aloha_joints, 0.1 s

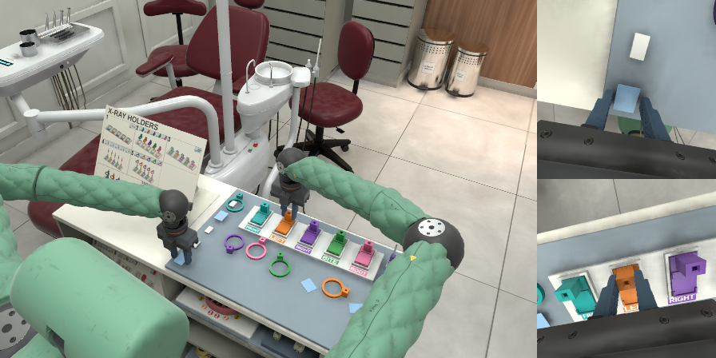R joints 98 14 -106 82 -81 77 -115, 848 94 63, 1 0 -100, 1 -100 0, 24. L joints 95 68 -106 133 83 -80 64, 559 305 31, 0 0 -100, -1 -100 0, 41. Torso joints 573. Base. Camera -75 -323 1055, 68 36 -64, 48 -88 1
[1.665, 1.186, -1.857, 2.313, 1.448, -1.401, 1.120, 0.37, 1.705, 0.243, -1.850, 1.423, -1.418, 1.338, -2.009, 0.21, 0.573, 0.000, 0.000, 0.000]

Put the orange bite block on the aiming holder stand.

[1.666, 1.188, -1.856, 2.313, 1.450, -1.401, 1.118, 0.22, 1.705, 0.243, -1.850, 1.423, -1.418, 1.338, -2.010, 0.32, 0.573, 0.000, 0.000, 0.000]
